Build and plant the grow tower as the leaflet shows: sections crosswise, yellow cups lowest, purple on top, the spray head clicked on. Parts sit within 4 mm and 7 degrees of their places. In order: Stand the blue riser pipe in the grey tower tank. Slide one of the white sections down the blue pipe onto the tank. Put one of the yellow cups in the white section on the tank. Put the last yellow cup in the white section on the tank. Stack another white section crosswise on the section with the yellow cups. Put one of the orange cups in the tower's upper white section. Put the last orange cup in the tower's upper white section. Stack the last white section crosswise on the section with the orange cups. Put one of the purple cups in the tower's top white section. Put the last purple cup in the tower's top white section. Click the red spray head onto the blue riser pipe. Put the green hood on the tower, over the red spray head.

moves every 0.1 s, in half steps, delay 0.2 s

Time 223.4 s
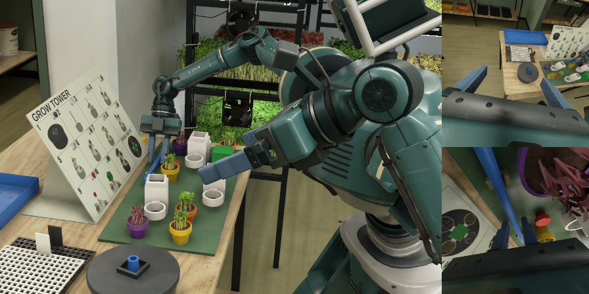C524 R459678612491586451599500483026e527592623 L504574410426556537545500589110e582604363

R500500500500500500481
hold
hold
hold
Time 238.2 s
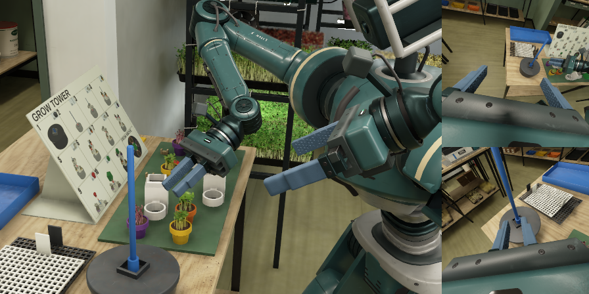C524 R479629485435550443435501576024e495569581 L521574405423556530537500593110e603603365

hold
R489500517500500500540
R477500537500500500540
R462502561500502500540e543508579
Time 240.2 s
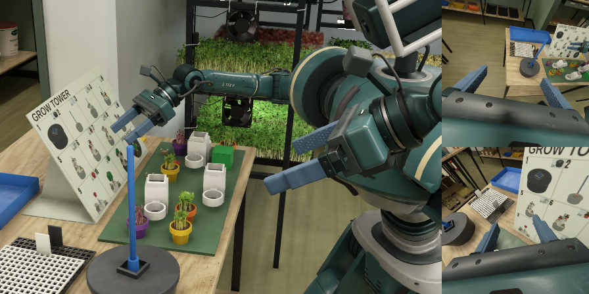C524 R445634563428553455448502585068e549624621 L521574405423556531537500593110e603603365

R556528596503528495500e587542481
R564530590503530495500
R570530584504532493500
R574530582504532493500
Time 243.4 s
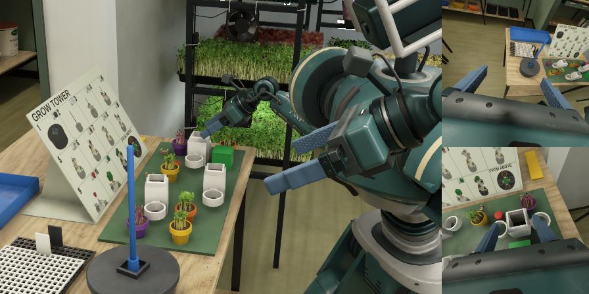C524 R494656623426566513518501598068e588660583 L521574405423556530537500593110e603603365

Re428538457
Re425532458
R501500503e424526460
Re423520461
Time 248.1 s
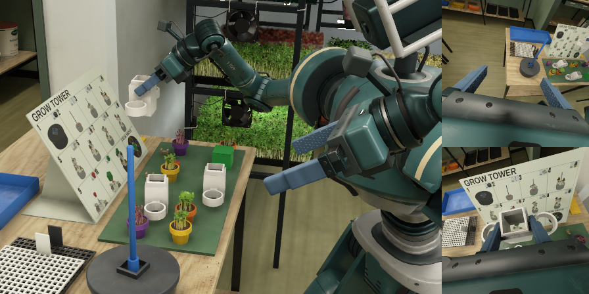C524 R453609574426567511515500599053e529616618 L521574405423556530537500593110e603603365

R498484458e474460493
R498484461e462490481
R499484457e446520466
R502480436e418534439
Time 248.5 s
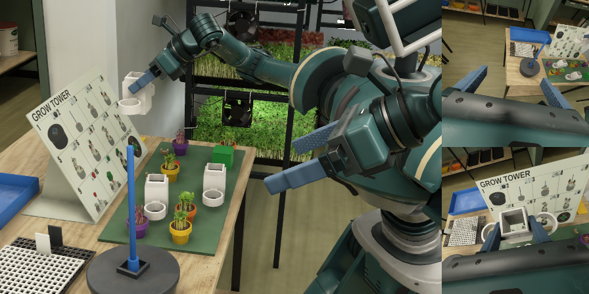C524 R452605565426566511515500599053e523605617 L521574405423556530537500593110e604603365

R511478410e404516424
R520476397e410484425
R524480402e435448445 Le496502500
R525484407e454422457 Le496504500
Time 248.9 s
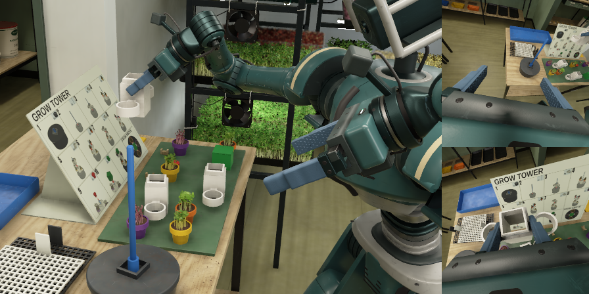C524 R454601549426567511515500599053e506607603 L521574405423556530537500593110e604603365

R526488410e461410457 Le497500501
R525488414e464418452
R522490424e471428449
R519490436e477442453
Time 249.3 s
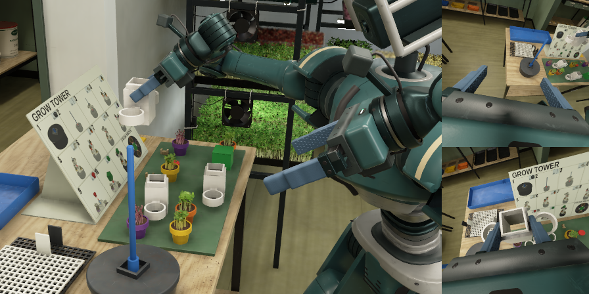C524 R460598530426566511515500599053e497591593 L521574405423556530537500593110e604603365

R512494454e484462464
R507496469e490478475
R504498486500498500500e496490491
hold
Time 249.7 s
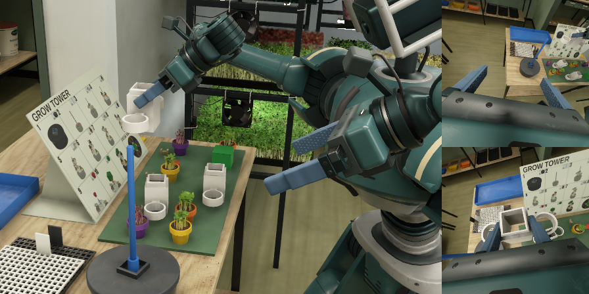C524 R463596519426566511515500599053e493582585 L521574405423556530537500593110e604603365

hold
hold
B500501499
B501504497
B501509493
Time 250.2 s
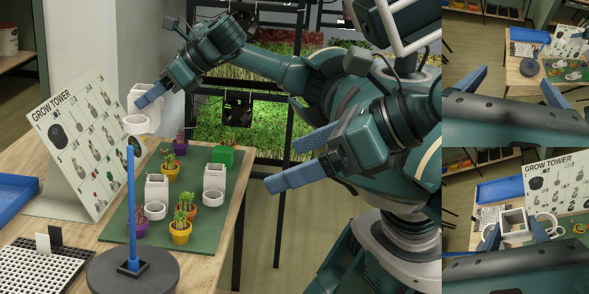C524 R463596519426566510514500599053e493581585 L521574405423556531537500593110e604603365

B501515489
B501520485
B502524482
B502528479
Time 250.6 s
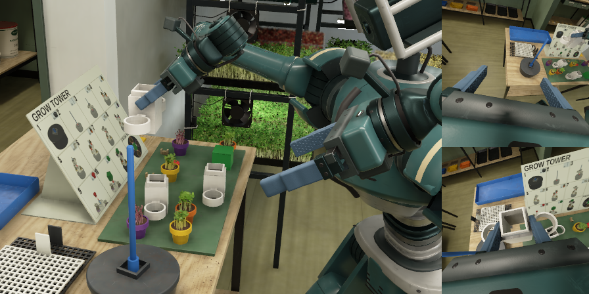C524 R464596518426566512516500599053e497581582 L520574402423556532539500592110e601603359

B503532476
B503535474
B503537472
B503537472
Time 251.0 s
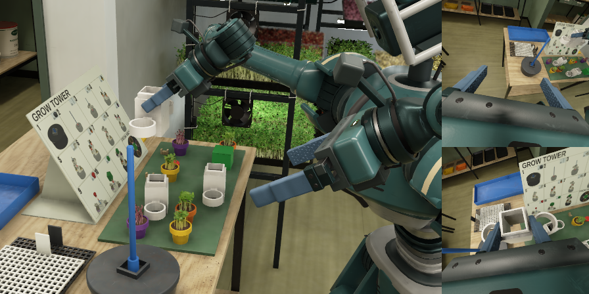C524 R469596514427566517522500597053e506581576 L517574395426556537545500589110e595603346

B504538471
B504538471
B503538471
B503536473
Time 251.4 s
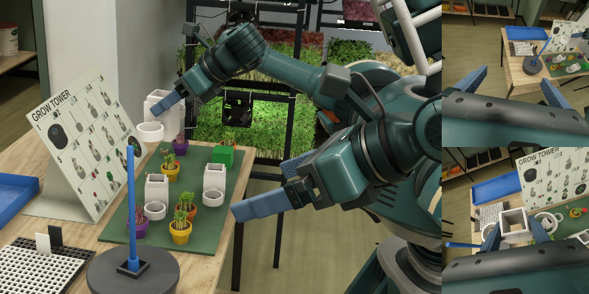C524 R474596509429566523530500595053e516581567 L512574387429556543552500585110e586603331

B503533475
B503530477
B502527479
B501523483
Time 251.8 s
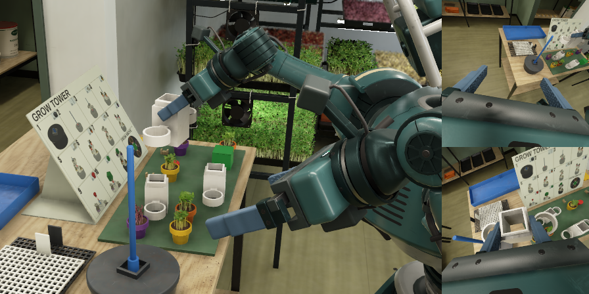C524 R479596504431566528538500593053e524581559 L507574379433556548558500581110e576603319

B501518486
B501513490
B501508494
hold
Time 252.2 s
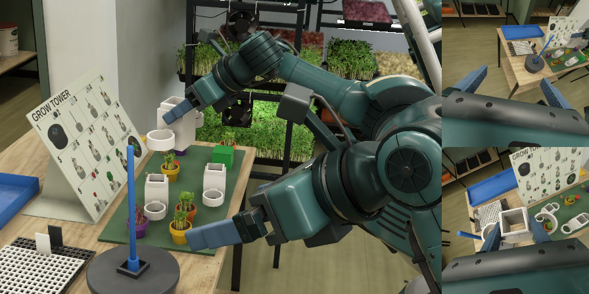C524 R481596500432566532542500591053e529581554 L504574374435556552562500578110e571603312

hold
hold
hold
hold
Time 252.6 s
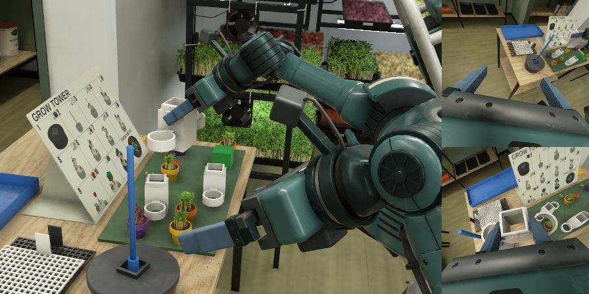C524 R481596500432566532543500590053e529581554 L503574373435556552563500578110e570603311

R493486489
R485470474e487464475
R476452459e488434462
R469442448e492416453
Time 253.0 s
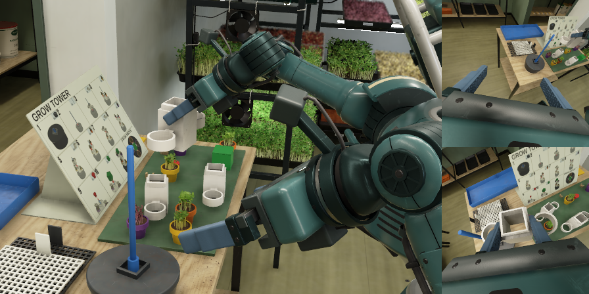C524 R481595498432566532543500590053e528578551 L503574374435556552563500578110e570603311

R459438437e493408439
R455442429e495410429
R454460427e495424424
R457478429e494442426
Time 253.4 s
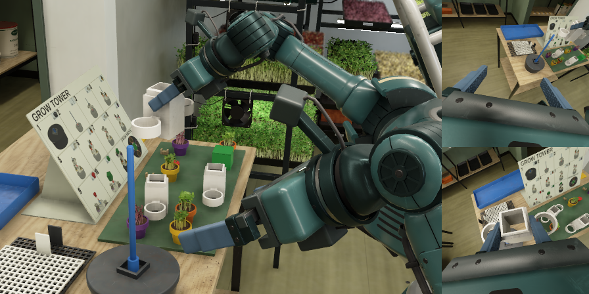C524 R473583487433566532543500590053e526561539 L503574373435556552563500578110e570603311

R463492439e490468437
R470500450e485486448
R481510469
R491516485
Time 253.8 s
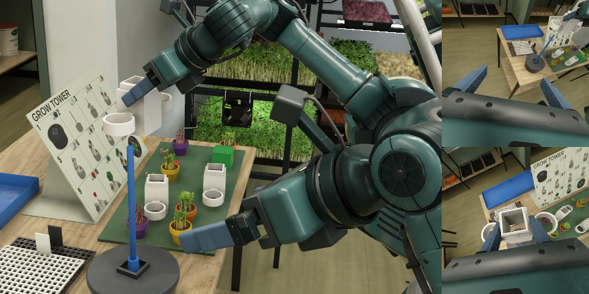C524 R465579473433566532543500590053e525552526 L503574373435556552563500578110e570603311

R496512495
hold
hold
hold
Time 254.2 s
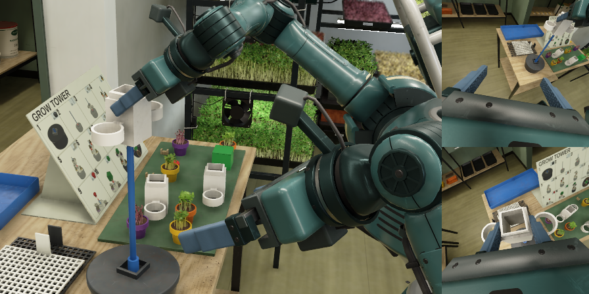C524 R463581470432566532543500590053e523553524 L503574373435556552563500578110e570603311

hold
hold
R501500503
hold
R502500501
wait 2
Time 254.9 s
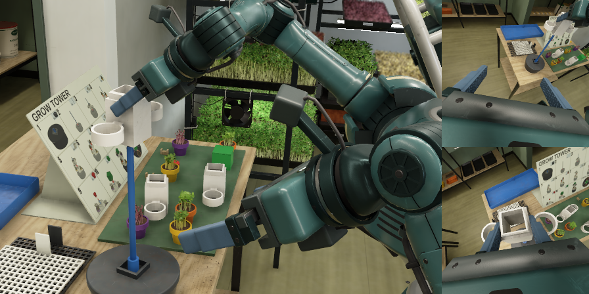C524 R463581470432566532543500590053e523553524 L503574373435556552563500578110e570603311

R500512500
R500526500
R500546500
R500558500
R500574500
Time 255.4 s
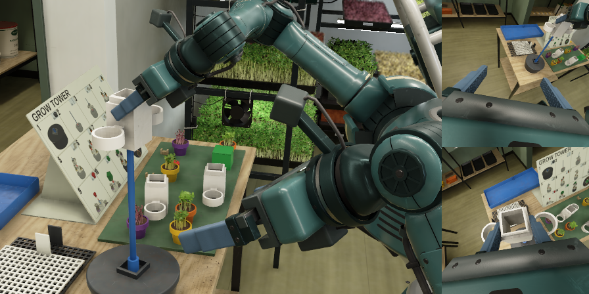C524 R463585470432566532543500590053e522555525 L503574373435556552563500578110e570603311

R500586500
R500598500
R500600500e481538500
R501604498e481540500
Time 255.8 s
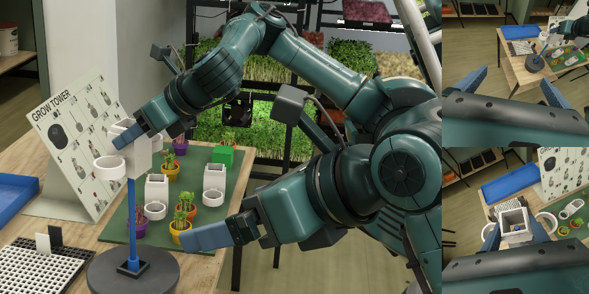C524 R463601470432566532543500590053e518563526 L503574373435556552563500578110e570603311

R503600499e482542496
R503596499e481546493
R500590500e484540492
R500578500
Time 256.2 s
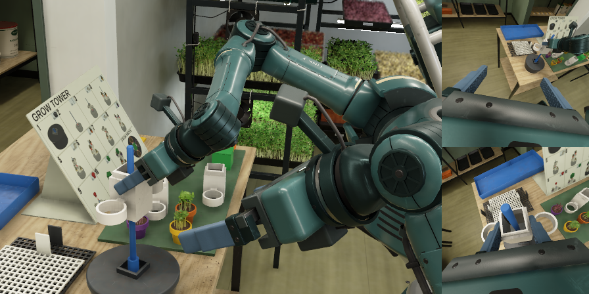C524 R463622470432566532543500590053e514572525 L503574373435556552563500578110e570603311

R500568500
R501554498
R500544500
R502534501
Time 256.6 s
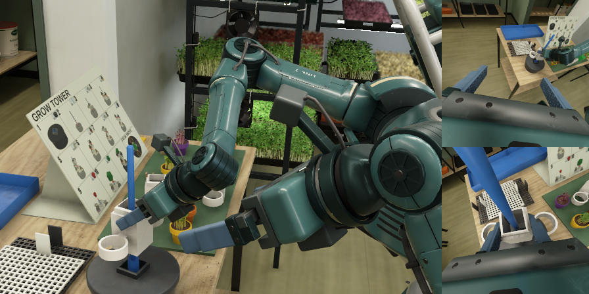C524 R463638470432566532543500590053e512579523 L503574373435556552563500578110e570603311

R500522500
R501512498
hold
hold
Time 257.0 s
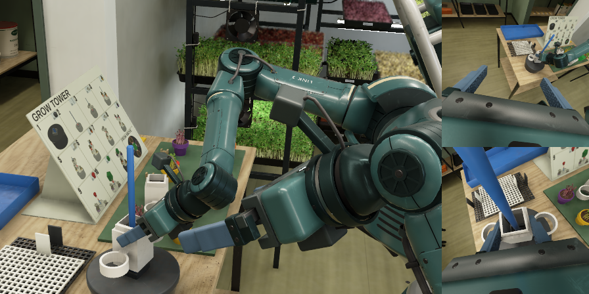C524 R463645470432566532543500590053e511582522 L503574373435556552563500578110e570603311

hold
R500500500
R500502500498498499500
R500506500
R500508500
R500510500
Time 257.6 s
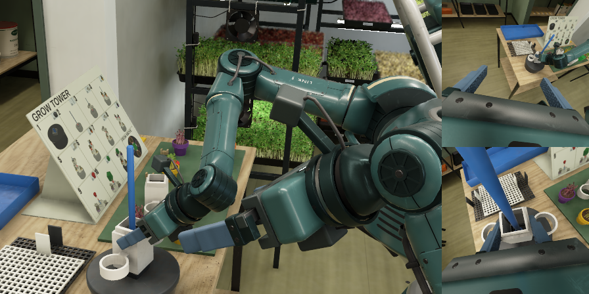C524 R463645470432567531542500591053e511582523 L503574373435556552563500578110e570603311

R500510500
R500510500
R500514500
R500514500
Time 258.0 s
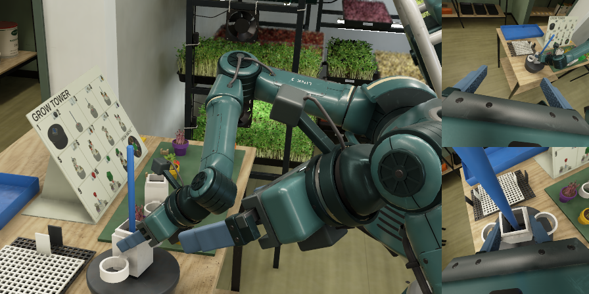C524 R463647470432566532543500590053e511583522 L503574373435556552563500578110e570603311

R501510498
R501506498
hold
R500504500
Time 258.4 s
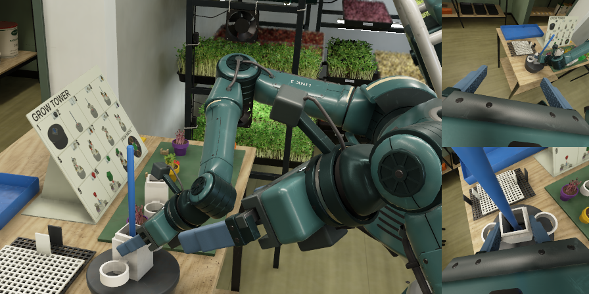C524 R463649470432566532543500590053e510585522 L503574373435556552563500578110e570603311

hold
hold
R500500500500500500500
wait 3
R500500500500500500510
hold
hold
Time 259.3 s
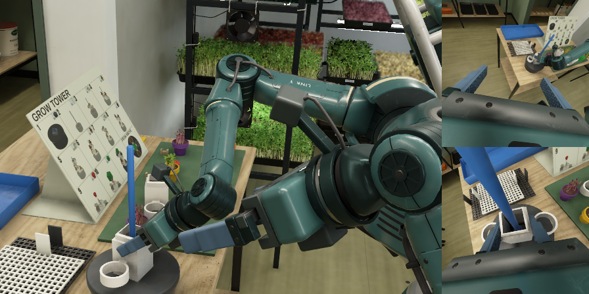C524 R463649470432566532543500590057e510585522 L503574373435556552563500578110e570603311

hold
R504496498
R519484493
R530474486498498499500
R535470486499496497500
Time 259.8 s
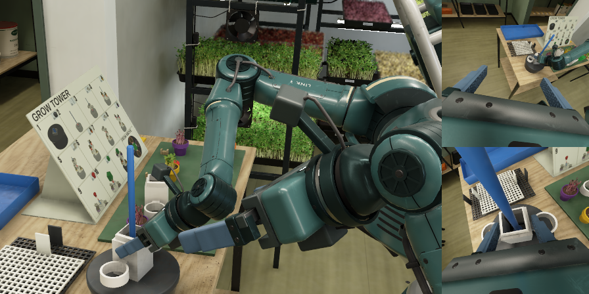C524 R464649470432566532543500590063e510584522 L503574373435556552563500578110e570603311

R532472494499494497500
R527478503499486494500
R521484515496478491500
R518490528496466488500
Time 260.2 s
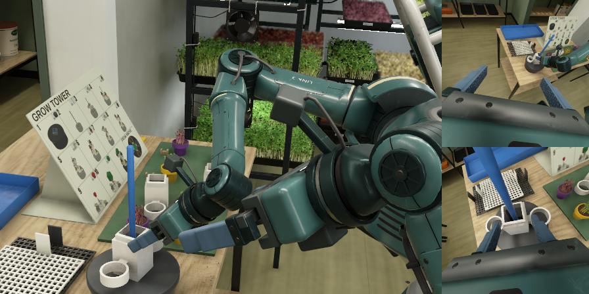C524 R471643468432567529539500592063e512580524 L503574373435556552563500578110e570603311

R518494535495460485500
R518498539497456482500
R515500540499454483500e567492593
R513504539499454483500
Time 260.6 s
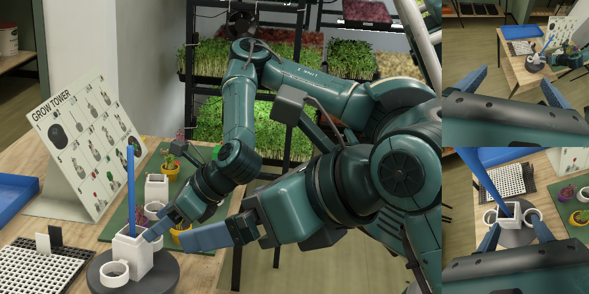C524 R475641474434574510515500599063e521579542 L503574373435556552563500578110e570603311

R513506539502454482500
R511506535503454483500
R510506532503454483500
R511508528506454483500
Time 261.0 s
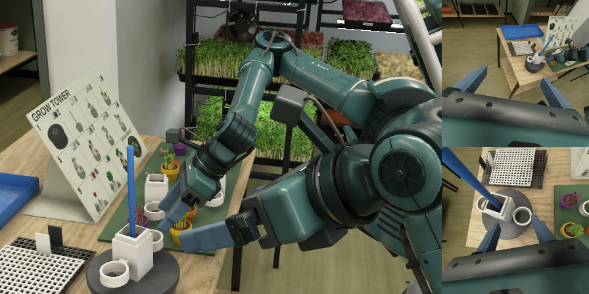C524 R477641482444582490482500598063e535579558 L503574373435556552563500578110e570603311

R511510528508454484500
R511510528510454485500
R512512526510454485500
R512512526511454486500
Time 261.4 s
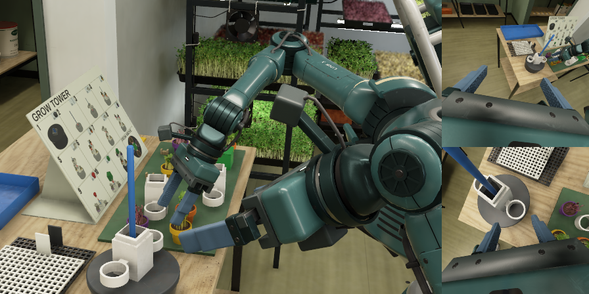C524 R479643488459588477452500588063e542581564 L503574373435556552563500578110e570603311

R510512525513454487500
R510510525512454489500e496496495
R510510522514454490500
R509512524515454491500
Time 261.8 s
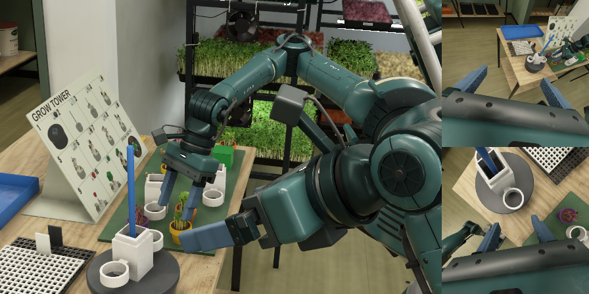C524 R482645493476593473426500567063e543582564 L503574373435556552563500578110e570603311

R509514524517454492500
R509512524516454493500
R509512524516454493500
R506512525518454494500
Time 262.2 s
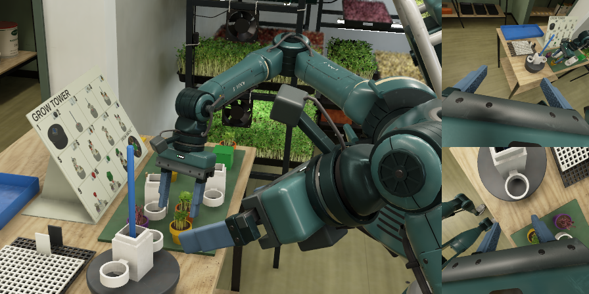C524 R483648498491597478408500540063e540582563 L503574373435556552563500578110e570603311

R506512525518454497500
R504512524517454499500
R505512522517454499500
R504512524519456500500e491492492
